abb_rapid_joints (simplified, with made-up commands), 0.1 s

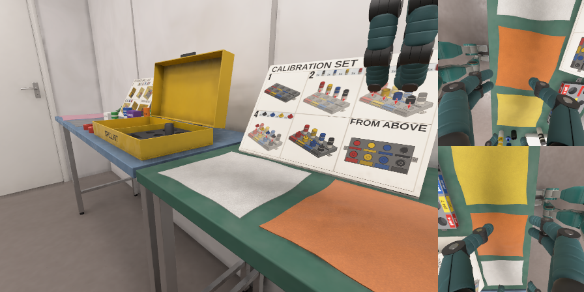R joints 124 59 -80 107 -70 90 76, 441 -92 1021, 0 -1 -100, -100 0 0, 59, tips 0 -39 145, 12 38 146, -12 38 146. L joints 125 59 -81 109 -69 89 76, 437 92 1023, 0 1 -100, 100 -1 0, 60, tips 0 39 146, 12 -38 147, -12 -38 147. Torso joints 425. Base. Head 45 15. Camera 167 66 1007, 68 68 -26, 71 -71 0
T_ROB_R: MoveAbsJ [124.2,58.5,-80.2,107.5,-69.5,89.6,75.9], v10, fine, tool0;
T_ROB_R: g_MoveTo 59.2;
T_ROB_R: Set_thumb [0.0,-38.7,145.3];
T_ROB_R: Set_index [11.5,37.6,146.4];
T_ROB_R: Set_middle [-11.5,37.6,146.4];
T_ROB_L: MoveAbsJ [125.1,59.2,-80.7,108.6,-69.1,89.0,75.7], v10, fine, tool0;
T_ROB_L: g_MoveTo 60.1;
T_ROB_L: Set_thumb [0.0,39.2,145.7];
T_ROB_L: Set_index [11.5,-38.0,146.9];
T_ROB_L: Set_middle [-11.5,-38.0,146.9];
Set_torso [424.5];
Set_base [0.0,0.0,0.0];
Set_head [45.1,15.0];

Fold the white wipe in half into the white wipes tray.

T_ROB_R: MoveAbsJ [124.2,58.6,-80.2,107.6,-69.5,89.6,75.8], v200, fine, tool0;
T_ROB_R: g_MoveTo 59.9;
T_ROB_R: Set_thumb [0.0,-39.0,145.3];
T_ROB_R: Set_index [11.5,38.0,146.4];
T_ROB_R: Set_middle [-11.5,38.0,146.4];
T_ROB_L: MoveAbsJ [125.1,59.1,-80.7,108.5,-69.1,89.0,75.8], v200, fine, tool0;
T_ROB_L: g_MoveTo 60.9;
T_ROB_L: Set_thumb [0.0,39.9,146.1];
T_ROB_L: Set_index [11.5,-38.3,146.9];
T_ROB_L: Set_middle [-11.5,-38.3,146.9];
Set_base [7.9,34.7,-0.1];
